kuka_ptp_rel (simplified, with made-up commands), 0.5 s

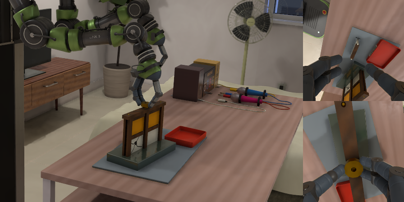R joints -21 24 76 -18 -67 -150, 641 -40 205, -4 -1 -100, -99 12 4, 22, tips 0 -21 144, 12 18 146, -12 17 145. L joints 6 -3 121 -2 -76 -159, 502 243 263, 8 -19 -98, 92 39 0, 39, tips 0 29 146, 12 -27 147, -12 -27 147. Torso joints 843. Base. Camera 1440 -1504 700, -45 85 -28, 87 48 6

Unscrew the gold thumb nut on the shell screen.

R: PTP_REL {A1 1.01, A2 -0.14, A3 0.09, A4 5.61, A5 1.48, A6 -9.07}
R: GRIP(30.4)
R: SET_thumb({thumb_x 0.0, thumb_y -17.7, thumb_z 4.3})
R: SET_index({index_x 0.0, index_y 14.3, index_z 3.3})
R: SET_middle({middle_x 0.0, middle_y 12.9, middle_z 2.7})
L: PTP_REL {A1 -0.06, A2 0.14, A3 -0.19, A4 -0.06, A5 0.01, A6 0.05}
L: GRIP(40.1)
